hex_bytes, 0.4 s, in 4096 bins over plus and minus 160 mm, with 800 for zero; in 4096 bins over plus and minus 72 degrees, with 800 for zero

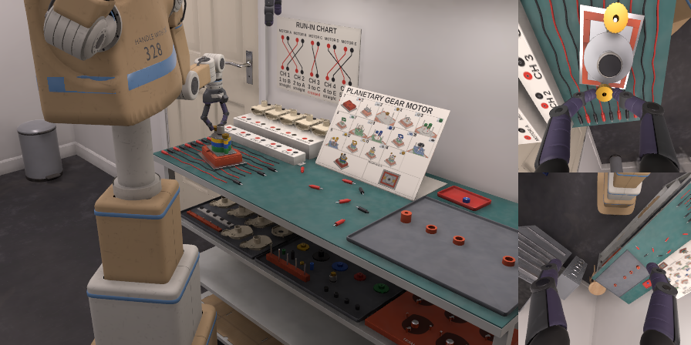R 28 170 1197, 0 100 0, 14 0 99, 126, tips 0 -74 146, 0 74 147. L -167 690 2014, 0 100 1, -82 0 -57, 20, tips 0 18 145, 0 -18 146. Base. Camera 809, 0 40 92, 100 1 0

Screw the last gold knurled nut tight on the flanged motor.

8008008008008008000008008008008008008007FB7F98017FF809DB9F6780082980F8007CD81A800800800
